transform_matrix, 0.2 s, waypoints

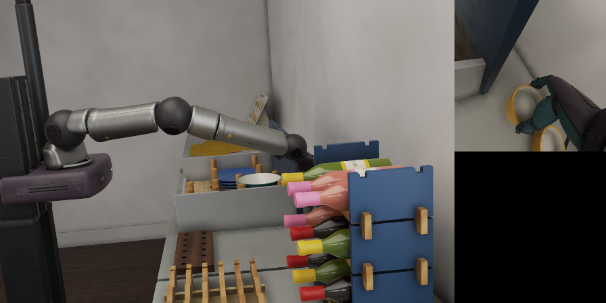R 800 10 84, 0 0 -100, 86 51 0, 89, tips 15 -4 125, 24 99 125, 6 99 125, -10 43 55, -22 42 50. Base. Camera 496 -1394 556, 2 98 -19, 100 -3 -8
matrix: -0.508 0.862 0.000 0.800 0.862 0.508 0.000 0.010 0.000 0.000 -1.000 0.084; gripper: 0.089; thumb: 0.015 -0.004 0.125; index: 0.024 0.099 0.125; middle: 0.006 0.099 0.125; ring: -0.010 0.043 0.055; little: -0.022 0.042 0.050
base: 0.000 0.000 0.000

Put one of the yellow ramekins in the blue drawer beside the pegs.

matrix: -0.508 0.862 -0.001 0.800 0.862 0.508 0.000 0.010 0.000 -0.001 -1.000 0.135; gripper: 0.074; thumb: 0.016 0.025 0.126; index: 0.023 0.084 0.128; middle: 0.006 0.084 0.125; little: -0.022 0.041 0.051
